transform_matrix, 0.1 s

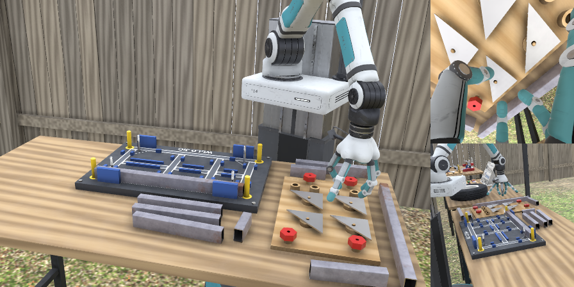R 387 398 94, 0 -1 -100, -18 98 -1, 51, tips 0 -33 146, 113 -37 129, 20 28 146, -20 27 146, -111 -36 131. Base. Camera 1429 698 597, -76 -55 -35, -59 81 2
matrix: -0.984 -0.177 -0.004 0.387 -0.177 0.984 -0.012 0.398 0.006 -0.011 -1.000 0.094; gripper: 0.051; thumb: 0.000 -0.033 0.146; index: 0.113 -0.037 0.129; middle: 0.020 0.028 0.146; ring: -0.020 0.027 0.146; little: -0.111 -0.036 0.131
base: 0.000 0.000 0.000

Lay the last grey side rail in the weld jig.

matrix: -0.948 -0.317 -0.004 0.369 -0.317 0.948 -0.003 0.457 0.005 -0.002 -1.000 0.081; ring: -0.020 0.028 0.146; little: -0.113 -0.037 0.128
